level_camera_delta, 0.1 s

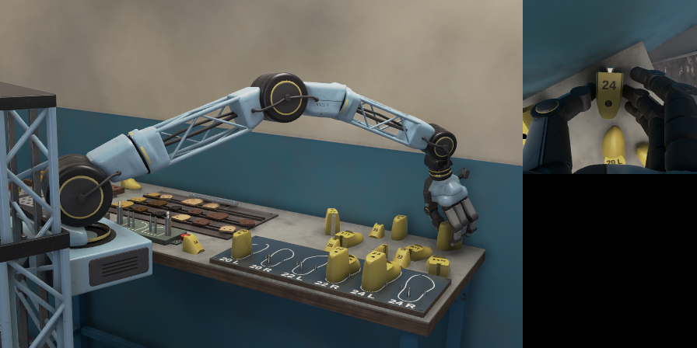R 542 539 1692, 28 94 21, 51 5 -86, 31, tips 0 -29 176, 30 38 178, 0 25 179, -30 38 178. Base. Camera 594, 1 23 97, 100 -3 0

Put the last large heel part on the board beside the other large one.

R499486498500500500485t500512496i500500500m500485495r500500500 B500500500
